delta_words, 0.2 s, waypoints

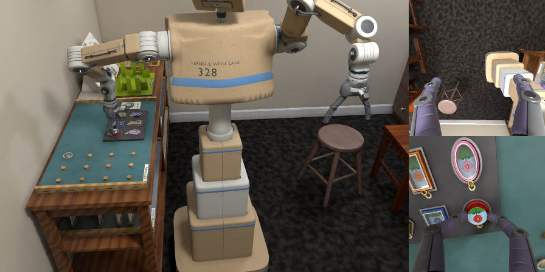R -455 1023 1504, 0 100 0, -17 0 -99, 34, tips 0 -25 146, 0 26 146. L 481 685 1063, 0 100 0, -99 0 -11, 126, tips 0 75 146, 0 -74 147. Base. Camera 1070, -1 58 82, 100 1 0

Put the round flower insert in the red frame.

R down 1 tipaway 0 close 2t500500501i500499500 L away 1 tipaway 0 B500500500
